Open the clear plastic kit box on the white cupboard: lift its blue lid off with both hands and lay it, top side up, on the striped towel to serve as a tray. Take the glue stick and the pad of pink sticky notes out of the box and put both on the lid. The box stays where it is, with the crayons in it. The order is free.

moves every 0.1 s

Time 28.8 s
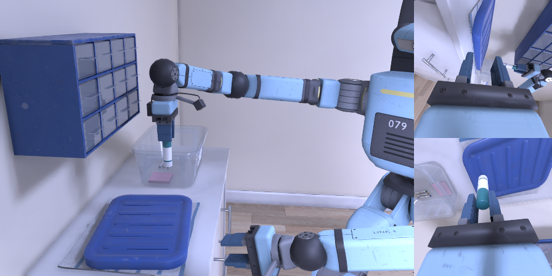C517 R470581491500600500489500401023e523555573 L509624426410524536480403514037e646590389

R495507450
R495516453
R496526458
R496536467
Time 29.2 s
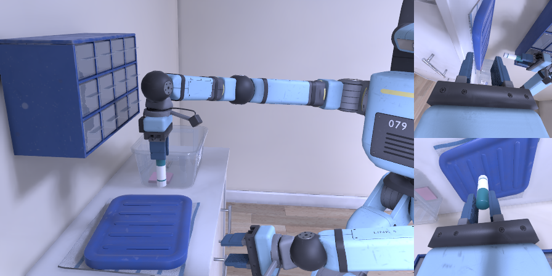C517 R468588470500600500489500401023e526557550 L509624426410524536480403514037e646590389

R497543476
R498545486e503518484
R498542494e501516494
R499532498
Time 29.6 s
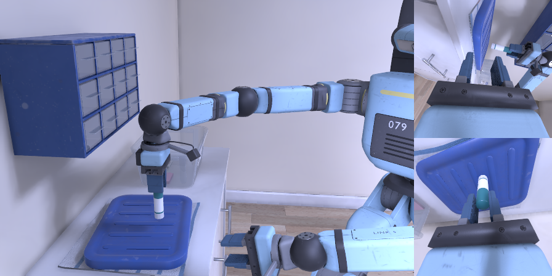C517 R467606463500600500489500401023e528565542 L509625426410524536480403514037e646590389

R500522500
R500512500
R500506500
hold
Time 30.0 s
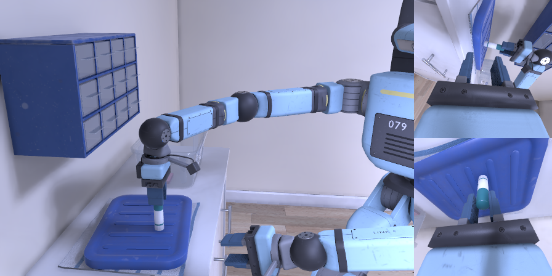C517 R467613462500600500489500401023e528568542 L509624426410524536480403514037e646590389

hold
hold
R500500501
R500501501500500500510
R500501500500500500506
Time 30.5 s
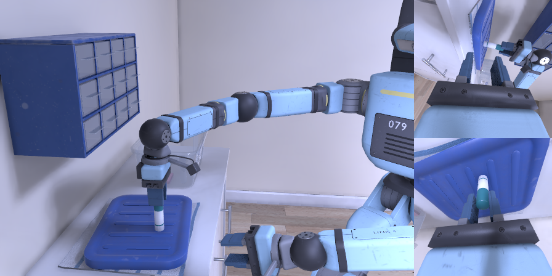C517 R467614463500600500489500401023e527568542 L509624426410524536480403514037e646590389

hold
hold
R500499500
R500494500
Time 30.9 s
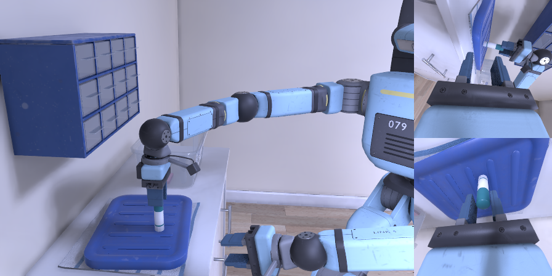C517 R467613463500600500489500401029e528568542 L509624426410524536480403514037e646590389

R500487500
R501477503
R501468507501500500540
R502466517500500500540
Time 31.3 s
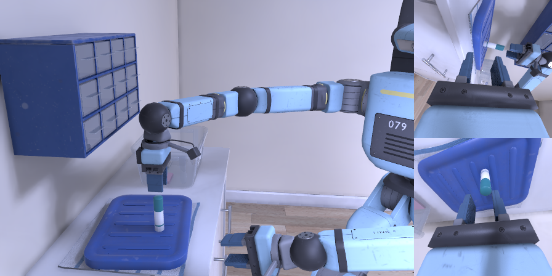C517 R467602465500600500489500401046e527564544 L509624426410524536480403514037e646590389

R504471527500500500540
R504481539500500500532e490490546
R505491547
R507497552
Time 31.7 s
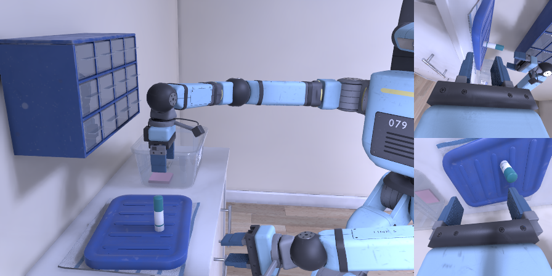C517 R470594483499600500489500401089e523560564 L509624426410524536480403514037e646589389

R507501552
R506501552
R506501553
R504501553e507500550 Le499500500
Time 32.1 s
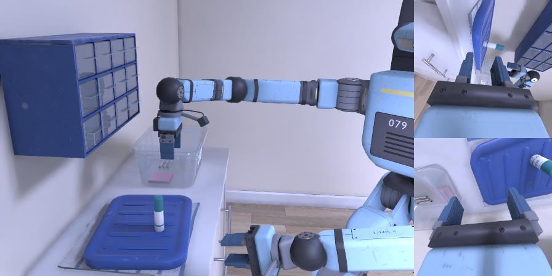C517 R472594506499600500489500401089e524563588 L509624426410524536480403514037e646590389

R501501552
R497500552
R492501552
R486500550
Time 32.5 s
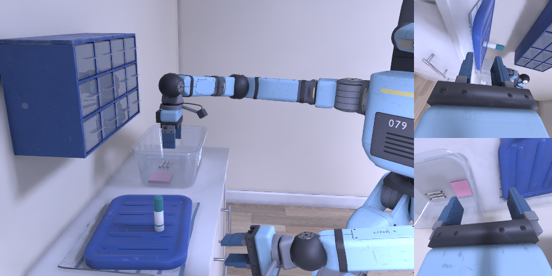C517 R470594529499600500489500401089e528563608 L509624426410524536480403514037e646590389

R480501547
R477507544e508500519
R476515542e506501515
R479527535e505505512
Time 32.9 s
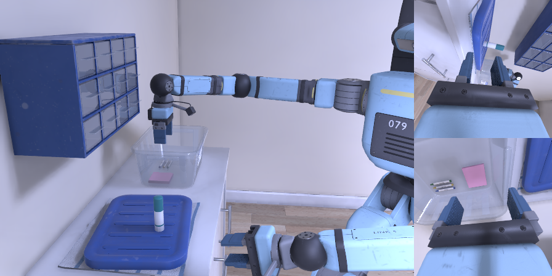C517 R460599548500600500489500401089e532564617 L509624426410524536480403514037e646590389

R484539526
R489546517
R494549509
R497548504
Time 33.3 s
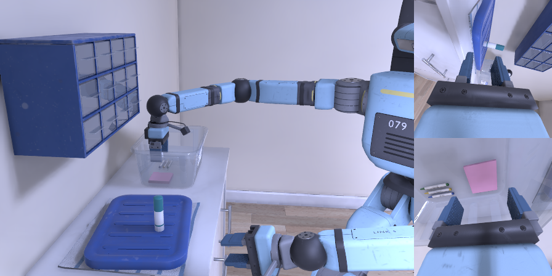C517 R456617555500600500489500401089e533569619 L509624426410524536480403514037e646589389

R499543501
R500533500
R501523500
R501513500
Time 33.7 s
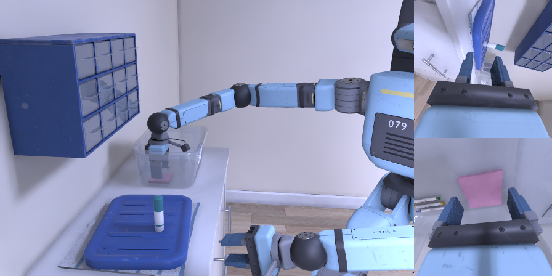C517 R456633555500600500489500401089e533574619 L509624426410524536480403514037e646589389

R500505500
hold
R500500500
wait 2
R500506500e499497499
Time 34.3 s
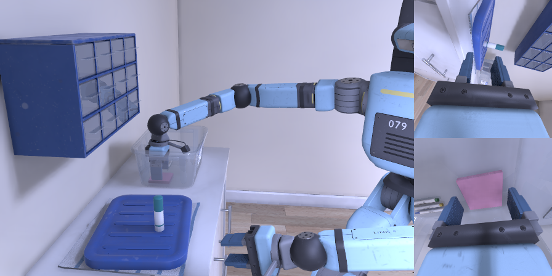C517 R456634555500600500489500401089e533574618 L509624426410524536480403514037e646590389

R501511500e499500498
R500510499
R500509500
hold
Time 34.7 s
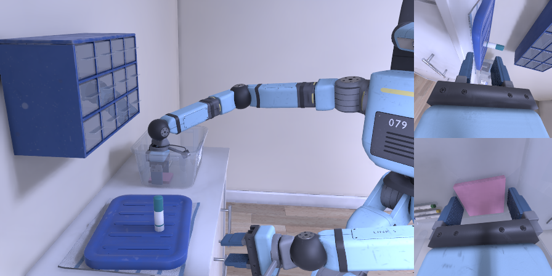C517 R456638555500600500489500401089e533575618 L509624426410524536480403514037e646589389

hold
R501499499500500500483
hold
R500500500
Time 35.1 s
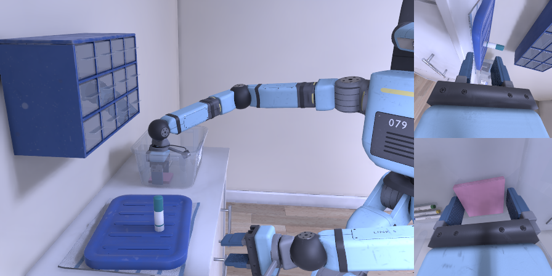C517 R456638555500600500489500401076e533575618 L509624426410524536480403514037e646589389

hold
hold
hold
R500494500500500500496
R500487500
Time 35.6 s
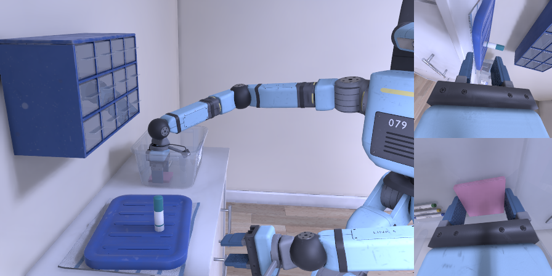C517 R456637555500600500489500401075e533575618 L509624426410524536480403514037e646589389

R500474500
R500463500
R501454500
R501448498e499485501
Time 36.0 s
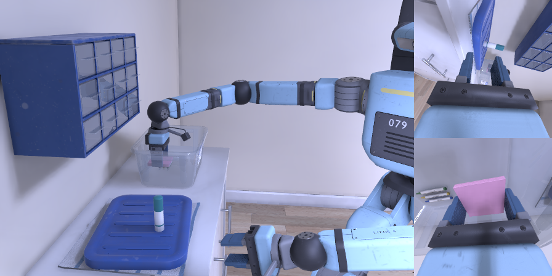C517 R457619555499600500489500401075e533571620 L509624426410524536480403514037e646589389

R504447493e498482499
R508450487
R513456478500499500500
R518465469500498499500
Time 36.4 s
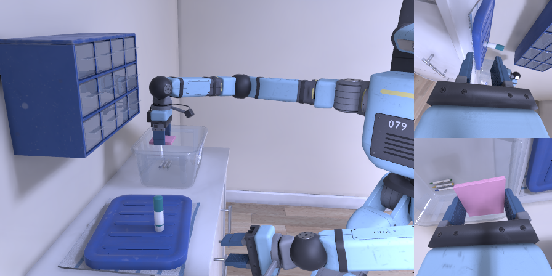C517 R461598547499600500490500401075e532564618 L509624426410524536480403514037e646590389

R523479461500498499500
R524491455500498500500
R520497451500498500500e491496475
R514499449500498500500
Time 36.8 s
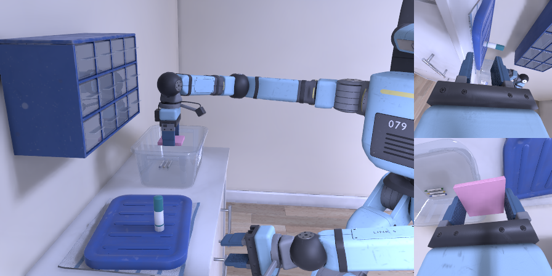C517 R470594527500600500493500400075e529563609 L509624426410524536480403514037e646590389

R504500448500497500500
R495502448500497500500
R488505449500498500500
R484510451500498500500
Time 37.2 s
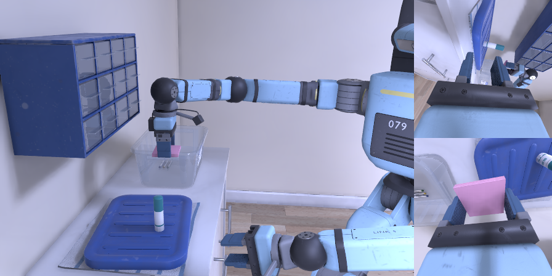C517 R467595504500600500497500400075e524563589 L509624426410524536480403514037e646590389

R484522458499498501500e496504454 L500500500
R487535466499498501500
R491545478
R494551487
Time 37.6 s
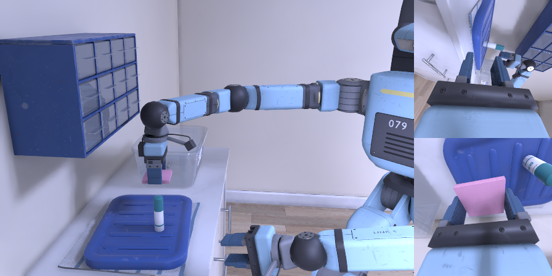C517 R463612491500600500499500400075e523567571 L509624426410524536480403514037e646590389

R496551494
R499547498500499500500e502517496
R500536501
R500524501
